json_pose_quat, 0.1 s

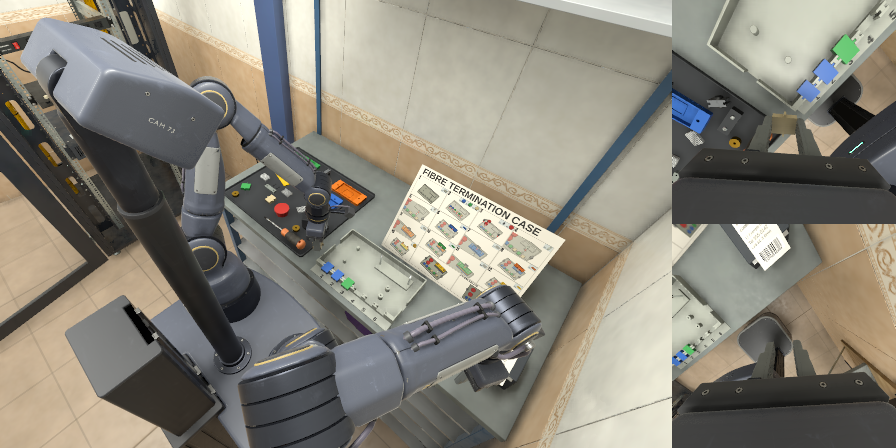R 241 -400 251, 0 0 -100, -50 -86 0, 26. L 349 92 95, -1 1 -100, -82 -57 0, 33. Base. Camera -74 -364 902, 48 44 -76, 69 -72 2
{"right": {"position": [0.241, -0.400, 0.251], "rotation": [0.001, 0.966, -0.260, 0.001], "gripper": 0.026}, "left": {"position": [0.349, 0.092, 0.095], "rotation": [0.005, -0.887, 0.462, 0.007], "gripper": 0.033}, "base": [0.000, 0.000, 0.000]}

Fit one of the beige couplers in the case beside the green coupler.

{"left": {"position": [0.348, 0.041, 0.095], "rotation": [0.001, -0.846, 0.534, 0.004], "gripper": 0.023}, "base": [0.000, 0.000, 0.001]}
